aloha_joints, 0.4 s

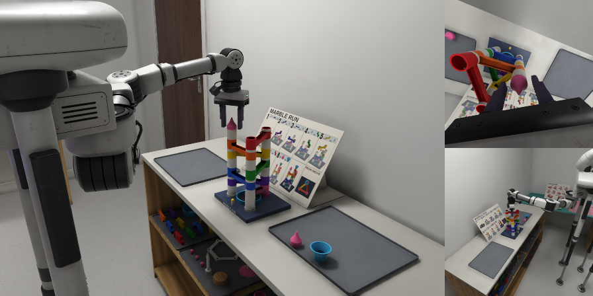R joints -67 102 85 75 79 98 143, 768 285 294, 0 0 -100, -46 89 0, 52. Torso joints 662. Base. Camera 47 -677 662, 54 76 -35, 81 -58 -2
[-1.168, 1.782, 1.481, 1.310, 1.386, 1.706, 2.503, 0.47, 0.662, 0.000, 0.000, 0.000]

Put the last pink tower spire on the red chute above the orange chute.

[-1.160, 1.810, 1.462, 1.286, 1.367, 1.734, 2.512, 0.47, 0.662, 0.000, 0.000, 0.000]
